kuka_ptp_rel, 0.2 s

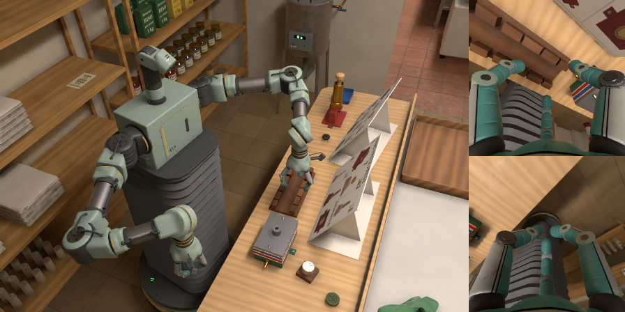R joints 81 64 -72 113 -134 125 -23, 432 -351 182, 0 0 -100, -89 -45 0, 14, tips 0 -15 147, 13 8 147, -13 8 146. L joints 100 38 -108 100 -112 92 17, 509 201 134, 1 0 -100, 97 -26 1, 75, tips 0 45 147, 39 -23 147, -39 -23 146. Torso joints 383. Base. Camera 1000 -807 1278, -46 58 -67, 81 58 -5

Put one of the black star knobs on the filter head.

R: GRIP(13.9)
L: PTP_REL {A1 0.35, A2 7.21, A3 -1.10, A4 0.94, A5 -1.18, A6 0.56, A7 2.08}
L: GRIP(74.9)
